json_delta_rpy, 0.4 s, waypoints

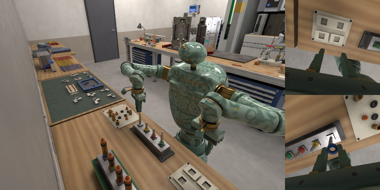R 449 -100 171, 1 0 -100, -16 -99 0, 25. L 424 340 208, 0 -1 -100, 1 -100 1, 40. Base. Camera 865 565 700, -49 -73 -48, -82 57 -2

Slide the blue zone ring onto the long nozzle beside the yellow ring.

{"right": {"position": {"x": -3.2, "y": 8.3, "z": 1.8}, "rotation": {"roll": 0.3, "pitch": 0.0, "yaw": 0.0}, "grip": 0.00}, "left": {"position": {"x": 0.0, "y": -0.5, "z": 0.3}}, "base": {"forward": 0.1, "left": 0.0, "turn_left": 0.0}}
